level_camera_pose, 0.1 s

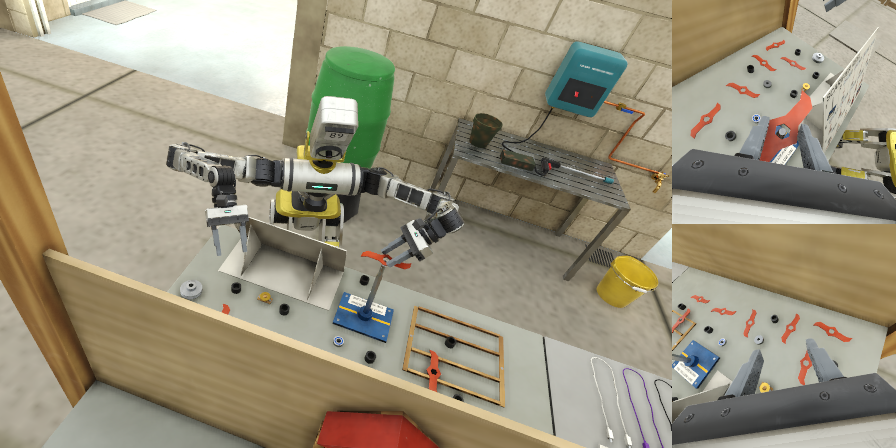R -141 873 808, 27 68 -68, -93 0 -37, 60. L 314 857 842, -71 68 -17, -23 0 97, 41. Base. Camera 1169, 12 66 74, 98 -18 0
R465718452527568432407500463060 L578714461429568483477500597041 B500500500

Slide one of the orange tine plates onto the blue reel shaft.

R463731449527568432407500463060 L578714461429568483477500597031
